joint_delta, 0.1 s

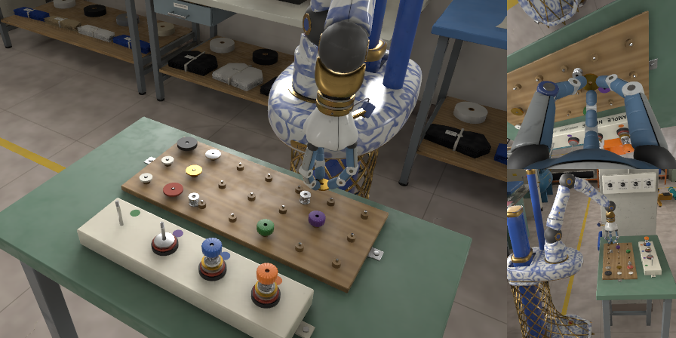R joints -48 20 -27 115 12 47 -24, 426 163 963, 0 -1 -100, 78 62 0, 18, tips 0 -17 146, 15 8 146, -14 8 146. Torso joints 542. Base. Camera 1065 374 1498, -69 -38 -62, -50 87 2

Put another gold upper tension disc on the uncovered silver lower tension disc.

R557522495433504549446485t500514493i483490490m518490489 B500500500
